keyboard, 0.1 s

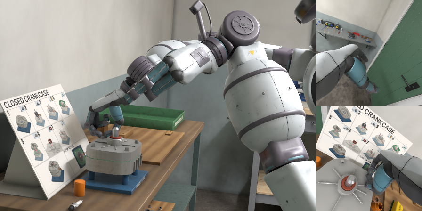R -154 397 1604, -1 100 -1, -98 0 21, 0, tips 27 45 133, 29 68 135, 9 56 78. L -34 150 998, -78 61 14, 14 -4 99, 68, tips 21 2 153, 21 -118 155, 9 -54 93. Base. Camera 1380, 1 17 99, 100 -7 0

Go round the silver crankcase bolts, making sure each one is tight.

R> thumb -2 -4 3 index 0 4 3 L> x1
